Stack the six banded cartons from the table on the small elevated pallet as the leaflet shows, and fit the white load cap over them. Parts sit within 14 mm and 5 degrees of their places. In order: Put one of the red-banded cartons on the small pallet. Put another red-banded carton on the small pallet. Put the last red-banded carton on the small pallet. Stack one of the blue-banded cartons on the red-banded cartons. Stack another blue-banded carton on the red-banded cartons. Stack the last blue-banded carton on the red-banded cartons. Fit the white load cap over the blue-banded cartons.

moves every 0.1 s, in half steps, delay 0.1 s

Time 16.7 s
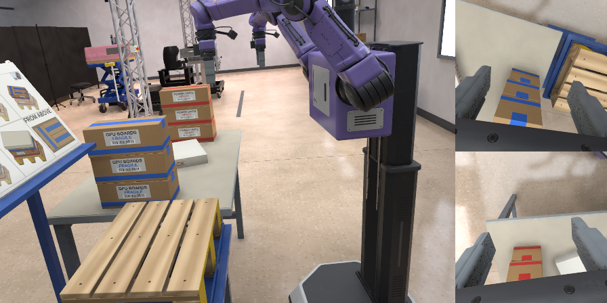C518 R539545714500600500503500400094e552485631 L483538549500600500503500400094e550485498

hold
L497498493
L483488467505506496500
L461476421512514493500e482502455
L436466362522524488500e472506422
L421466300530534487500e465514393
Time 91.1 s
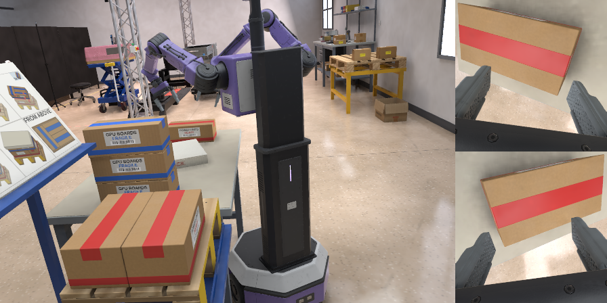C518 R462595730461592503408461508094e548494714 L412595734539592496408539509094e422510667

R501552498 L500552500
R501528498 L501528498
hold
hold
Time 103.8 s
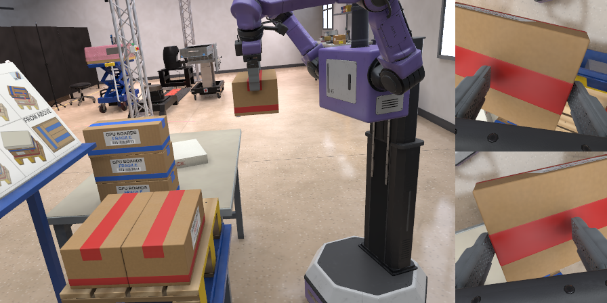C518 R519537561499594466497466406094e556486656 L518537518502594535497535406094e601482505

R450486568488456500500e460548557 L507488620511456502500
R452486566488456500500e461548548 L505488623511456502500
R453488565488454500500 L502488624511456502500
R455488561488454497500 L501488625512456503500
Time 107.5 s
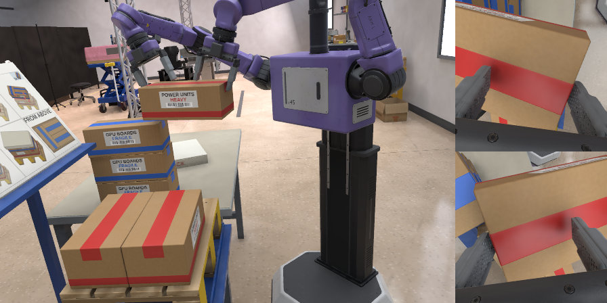C518 R441537521535594493590465475094e470506593 L482538510467594509591534476094e586475506

B501501499
L512470547 B501501502
B502501504
B503501506
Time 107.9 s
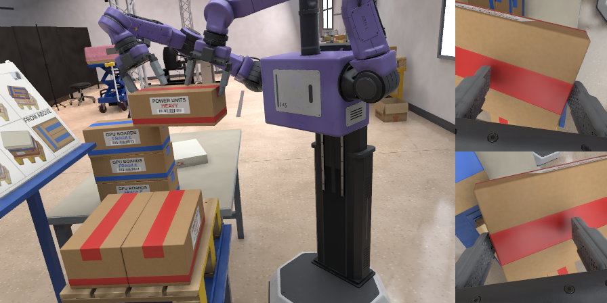C518 R440537523534594492590465476094e470505596 L481539511467594508591534476094e587475507

R525492476497498491500 B504501508
B507501508
B509501507
R519492493 B509501506
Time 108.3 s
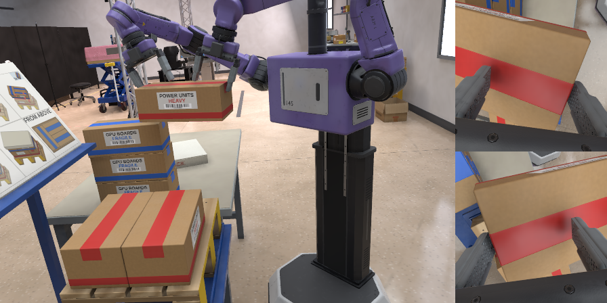C518 R440537516535594493591465477094e467506589 L482538506467594508591534478094e584475504

B508501507
B508501509
B509501510
B511501510
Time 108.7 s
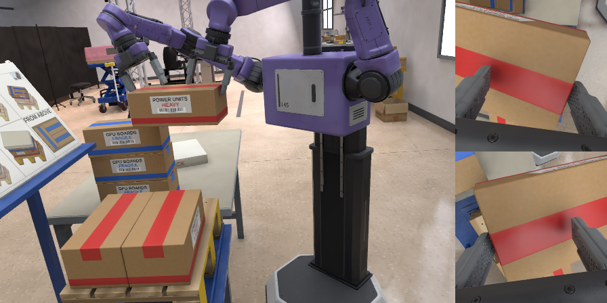C518 R440536513534594493591465480094e464506583 L482537503466594506592535480094e583475502

B511501510
B511501510
B511501510
R535484497 B511501511
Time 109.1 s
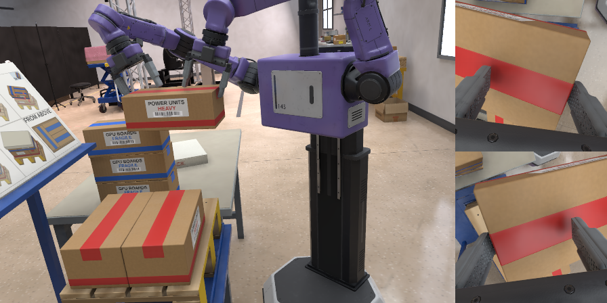C518 R437537503535593495592464483094e459506576 L479538496466594506592534483094e582475499

B511501510
B511501511
B511501510
B510501510
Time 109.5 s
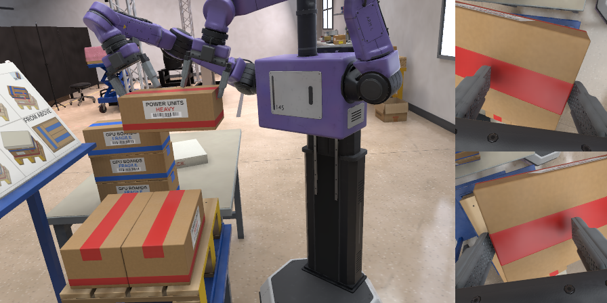C518 R436537496535594496592465486094e456506569 L478538489466594504593534486094e580475496

B509501509
B509501509
B509501508
B508501507
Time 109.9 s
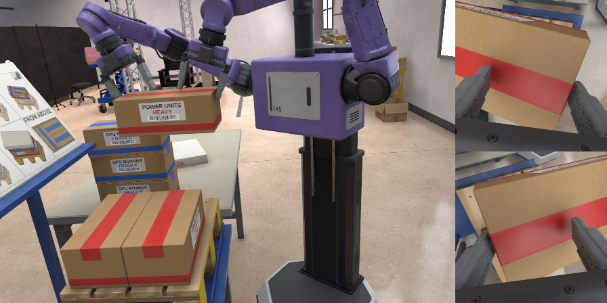C518 R435536489535594497593465489094e453506563 L478537484466594503593534489094e579475493

B506501506
B506501506
B505501506
B504501505
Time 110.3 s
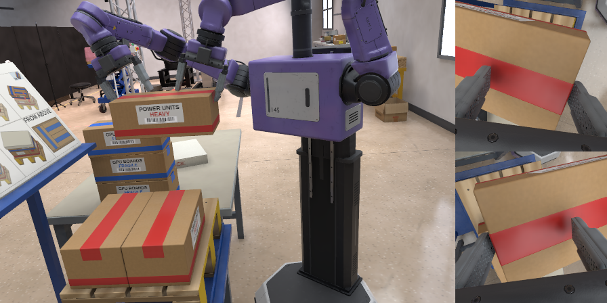C518 R434537485535594498593465490094e451506559 L477538480466594503593534490094e579475492

B503501504
hold
hold
B500501502
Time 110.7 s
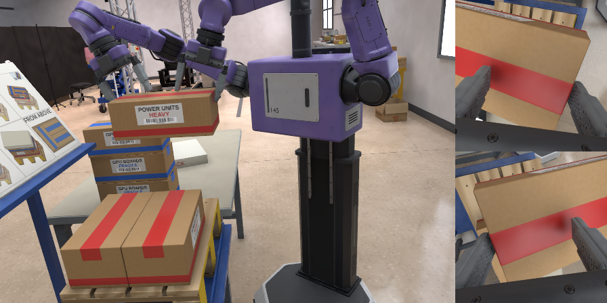C518 R434537483535594498593465491094e450506558 L476538478466594503594534491094e578475491

B501501504
B502501504
B503501504
B504501503
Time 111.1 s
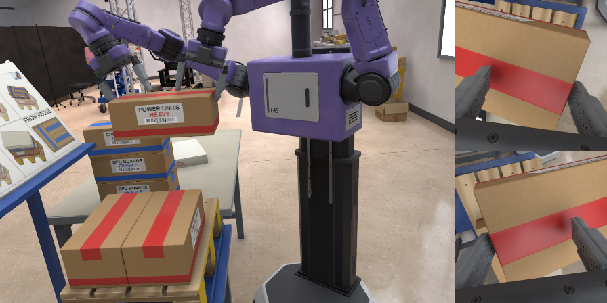C518 R434537481535594498593465492094e450506556 L477537478466594502594534492094e578475491

B505501504
B505501503
B505501503
B505501504
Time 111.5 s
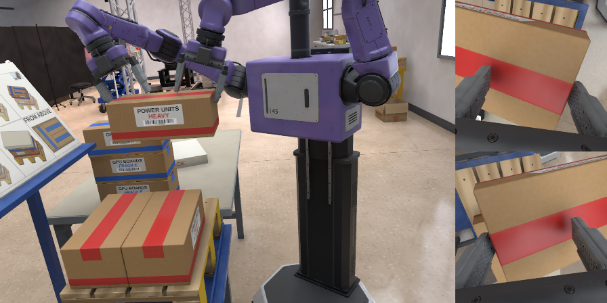C518 R434537478535594499593465493094e448506553 L477538475466594502594534493094e578475489

B505501505
B504501504
B503501503
B503501503
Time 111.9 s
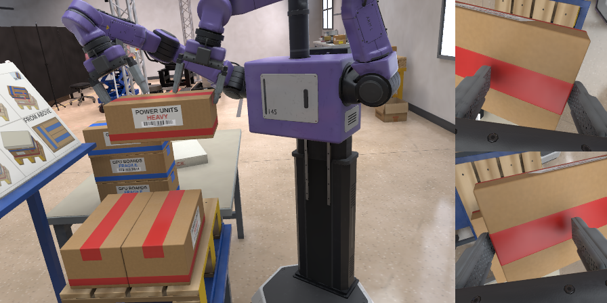C518 R433537474535594499593465494094e447506550 L476538472466594501594534494094e577475488

B502501504
hold
hold
hold
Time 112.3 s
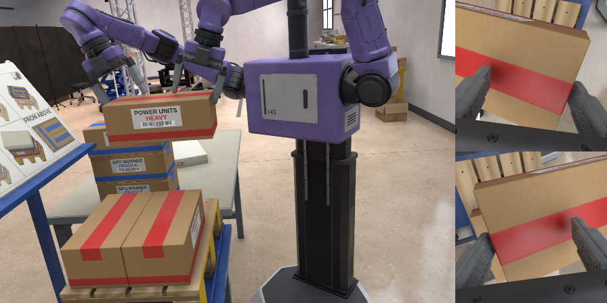C518 R433537473535594499593465495094e446506549 L476538471466594501594534495094e577475487

B500500500
hold
hold
Le505500477
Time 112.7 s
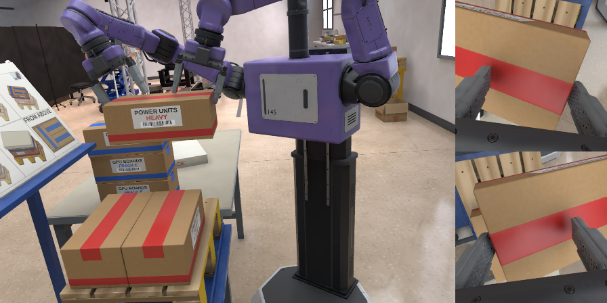C518 R433537473535594499593465495094e446506549 L476538471466594501594534495094e577475487

Le510504444
Le513510418
Le512518402
Le508526397
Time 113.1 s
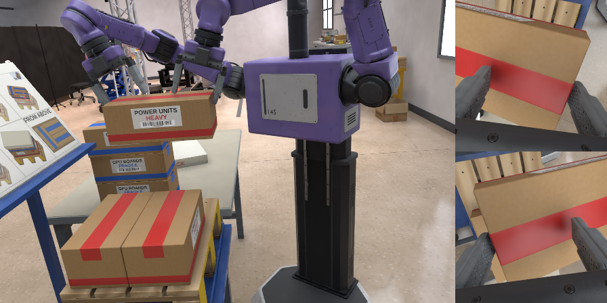C518 R433537474535594499593465495094e446506549 L476538471466594501594534495094e579476478

Le504532395
Le501540397
Le495548399
R529488500 L485484505e490552410
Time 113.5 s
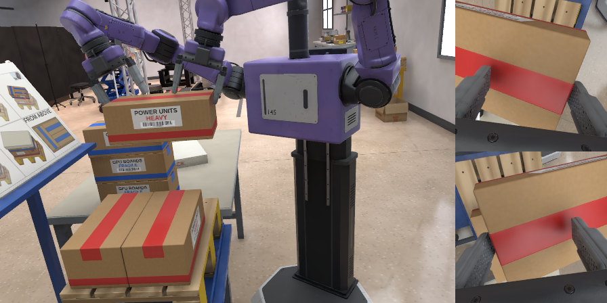C518 R433537474535594499593465495094e446506549 L476538471466594500594534495094e579482462

R523490505 L479486510e486542438
R514496514 L469494518
R499514535 L453510538
R483534551 L439532556
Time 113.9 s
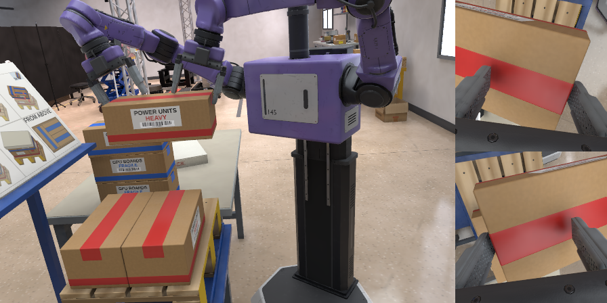C518 R432537475535594500594465495094e445507551 L475538472466594501594534495094e575487456

R475564563 L430562566
R475590560 L431586565502498511500e434522521
R487610544e459560562 L444606549e440528511
R504622527 L457616532
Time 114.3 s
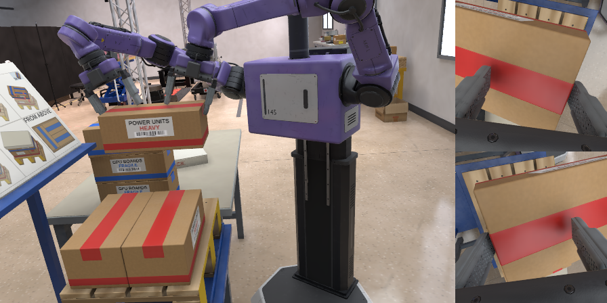C518 R424549485535594499594465495094e439513561 L466550482466594501594534494094e565490459

R519626510 L473620516
R528626502 L481620507e463530497
R532626499 L486620503
R530624498 L484616502
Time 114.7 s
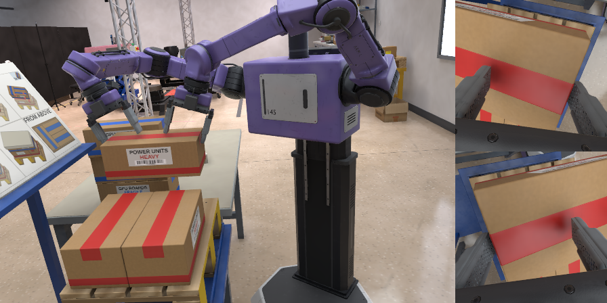C518 R421570487535594499594465495094e435522566 L464572485465594501594535495094e559495459

R529616495e486554500 L484608499
R529602493e489548495 L483592496
R530576487 L484566492
R530552484 L484542487
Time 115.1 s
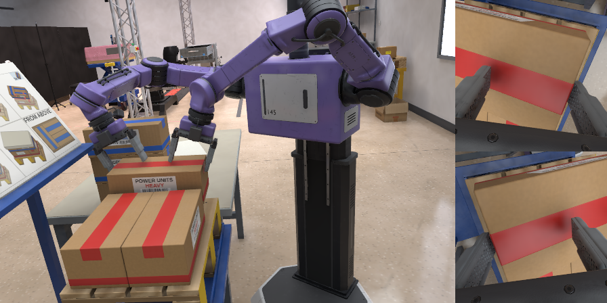C518 R421590487535594499593465495094e433529565 L464592485465594501594535495094e553500460

R530532484 L483522486
R529522485 L483512489
R528516490 L481508492e493512496
R528514494 L481504497
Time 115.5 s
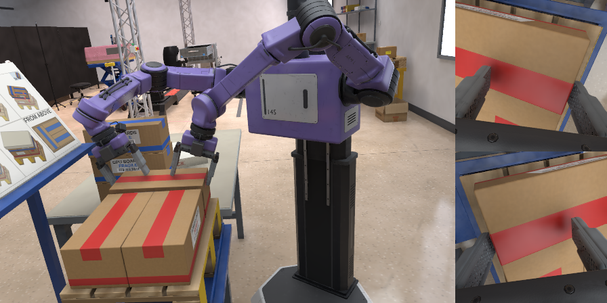C518 R422597485535594499593465495094e433532563 L464598483465594502594535495094e551502459

R528510494 L481500500
R528504494 L482500498
hold
hold
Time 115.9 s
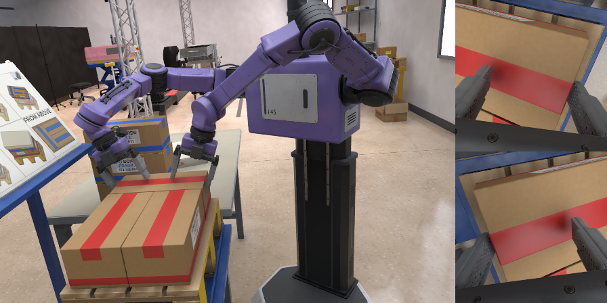C518 R421599485535594499594465495094e433532563 L464599483465594502594535495094e551503459

R530498494498498489500
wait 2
R528498494
R519498496 L492500497
R511496495 L502498497
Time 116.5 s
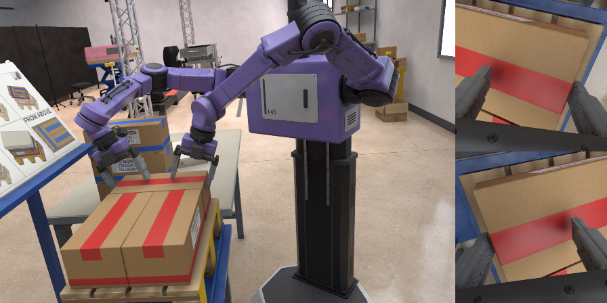C518 R421599485534594498594466494094e433532563 L464599483466594502594534495094e551503458

R501494496 L511496498
R493488496 L519490496
R491468496 L519470496
R491444499 L514442497501500503500
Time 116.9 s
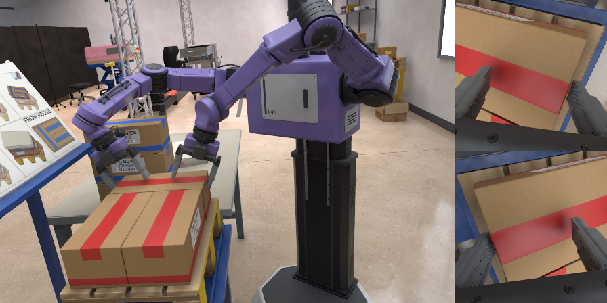C518 R421598485538592498592462496094e433532561 L466599482462592502592538496094e553500459

R497410501 L504410501e540472486
R499382502 L502382501e546470485
R502362501 L500364500e549468487
R502354501 L502354501e548468493
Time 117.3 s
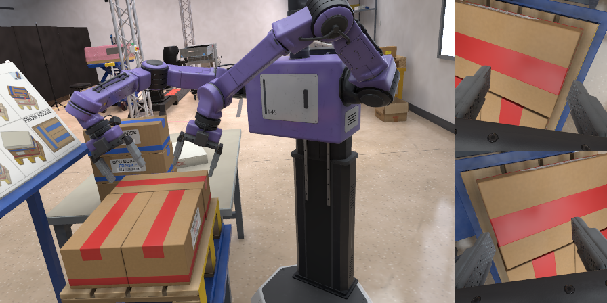C518 R420584485539592498592461496094e434526562 L467585482461592502592539496094e560495457

R500358500 L502358501e543470500
R499368502 L501366503e536472504
R499392504500496500500 L505390511500498500500e530474513
R499420509500492500500 L511418519500494500500e523474520
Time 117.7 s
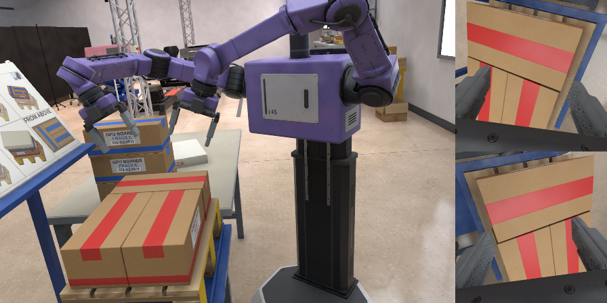C518 R420562485539592498592461496094e437518560 L467563482461592502592539496094e567490458

R497452512500490500500 L516450527500492500500
R497474512501490498500 L516476527500490500500
L511492519
hold
